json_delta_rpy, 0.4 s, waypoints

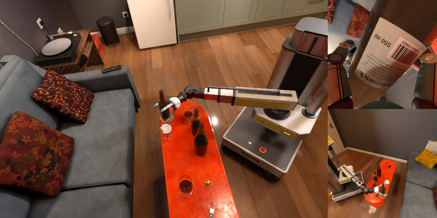R 557 -582 119, 96 -25 -10, 25 97 1, 136, tips 0 -76 147, 66 38 146, -66 38 147. Camera 1068 56 1150, -41 -48 -77, -65 75 -13

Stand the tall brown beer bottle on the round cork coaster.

{"arm": {"position": {"x": -3.7, "y": 0.7, "z": -0.1}, "rotation": {"roll": 0.0, "pitch": 0.3, "yaw": 0.0}, "thumb": {"thumb_x": 0.0, "thumb_y": 0.3, "thumb_z": -0.1}, "index": {"index_x": -0.1, "index_y": 0.1, "index_z": 0.1}, "middle": {"middle_x": 0.1, "middle_y": 0.1, "middle_z": 0.1}}}
